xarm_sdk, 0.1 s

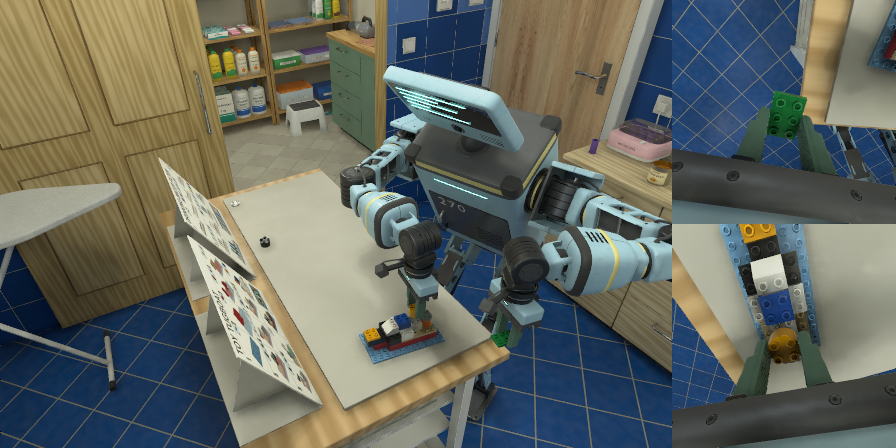R 513 105 948, -1 0 -100, -46 -89 0, 30. L 476 315 979, 1 0 -100, -47 -89 0, 31. Base. Camera 1185 543 1764, -57 -59 -58, -69 72 -5
right.set_servo_cartesian([513.1, 104.6, 947.5, 179.9, 0.3, -27.3])
right.set_gripper_position(233)
left.set_servo_cartesian([475.5, 314.5, 978.6, -179.8, -0.4, -27.7])
left.set_gripper_position(237)
base.move(0.0, 0.0, 0.0)

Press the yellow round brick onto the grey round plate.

right.set_servo_cartesian([514.1, 104.7, 939.5, 179.9, 0.2, -27.3])
right.set_gripper_position(0)
left.set_servo_cartesian([475.6, 314.6, 978.6, -179.8, -0.4, -27.7])
left.set_gripper_position(1)
